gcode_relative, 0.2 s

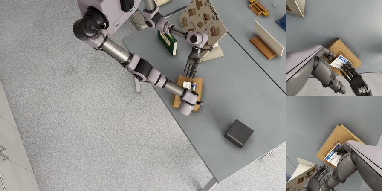R 491 61 111, -40 91 -8, 5 -6 -100, 96, tips 15 -13 123, 26 105 124, 5 105 126, -16 106 121, -40 102 103. L 444 151 128, 28 -93 -22, 9 -21 97, 95, tips 15 8 124, 26 -102 125, 5 -102 125, -16 -101 122, -39 -97 106. Base. Camera 792 -737 1581, -31 36 -88, 81 59 -5

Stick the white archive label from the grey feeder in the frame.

T2 G91 G1 X0.9 Y0.5 Z12.9 A-3.8 B-3.4 C5.1 S96.0
T2 M100 (thumb) 0.0 1.4 -1.0
T2 M100 (index) -0.3 -2.2 -0.5
T2 M100 (middle) 0.0 -1.6 -0.2
T2 M100 (ring) -0.2 -1.3 0.1
T2 M100 (little) -0.1 -2.3 -1.1
